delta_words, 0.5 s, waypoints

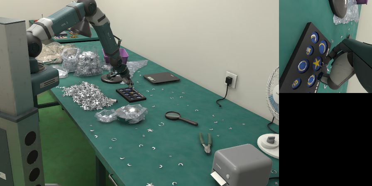R -10 683 1683, 54 82 -18, 2 20 98, 1, tips 18 34 107, 19 56 108, 7 44 67. Base. Camera 715, 2 39 92, 100 -5 0

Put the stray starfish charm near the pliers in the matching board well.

R left 2 down 9 away 2 ccw 1 tipright 1 close 1t499501499i500497498m500500499 B500500500
